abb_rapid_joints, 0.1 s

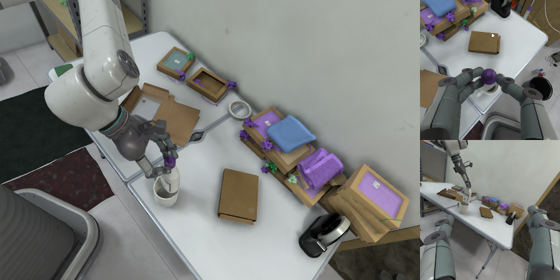R joints 35 10 6 98 94 -93 11, 619 -126 1009, 8 99 -7, 91 -5 41, 126, tips 0 -75 146, 12 74 147, -12 74 147. L joints 73 83 -65 134 -128 76 -21, 497 332 944, 59 16 -79, 27 -96 0, 18, tips 0 17 145, 12 -18 147, -12 -17 147. Torso joints 219. Camera 596 116 1437, -5 54 -84, 92 36 17
T_ROB_R: MoveAbsJ [35.2,9.8,5.8,98.1,94.5,-92.8,10.5], vmax, fine, tool0;
T_ROB_R: g_MoveTo 126.1;
T_ROB_R: Set_thumb [0.0,-74.9,145.6];
T_ROB_R: Set_index [11.5,73.6,146.7];
T_ROB_R: Set_middle [-11.5,73.6,146.7];
T_ROB_L: MoveAbsJ [72.7,83.1,-64.7,133.5,-127.8,76.1,-20.8], vmax, fine, tool0;
T_ROB_L: g_MoveTo 17.8;
T_ROB_L: Set_thumb [0.0,17.1,144.8];
T_ROB_L: Set_index [11.5,-18.5,147.0];
T_ROB_L: Set_middle [-11.5,-17.1,146.6];
Set_torso [219.2];

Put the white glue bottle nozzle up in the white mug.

T_ROB_L: MoveAbsJ [72.7,82.6,-64.6,133.7,-127.5,76.6,-20.7], vmax, fine, tool0;
T_ROB_L: g_MoveTo 3.0;
T_ROB_L: Set_thumb [0.0,-9.9,131.6];
T_ROB_L: Set_index [11.5,5.0,137.0];
T_ROB_L: Set_middle [-11.5,5.1,136.8];
